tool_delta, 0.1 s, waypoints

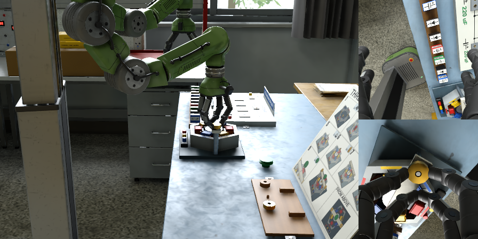R 109 458 1292, 0 100 0, -86 0 -51, 21, tips 18 -18 145, 18 19 146, -18 4 146, -18 -5 146. L 17 333 1773, 0 100 0, 95 0 -32, 126, tips 18 74 147, 18 -74 147, -18 -74 147, -18 74 147. Base. Camera 574, 0 33 94, 100 0 0

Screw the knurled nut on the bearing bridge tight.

R502492500500500555486t500534480i500453467m500454457r500546459 L499500500500500500500 B500499500
